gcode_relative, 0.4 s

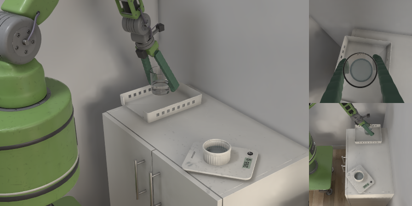R 706 208 89, 43 14 -89, 31 -95 0, 81. Camera -334 -1283 937, 49 74 -46, 82 -57 -3

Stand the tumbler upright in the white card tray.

G91 G1 X-0.5 Y-0.5 Z-14.1 A0.0 B0.0 C0.0 S62.7
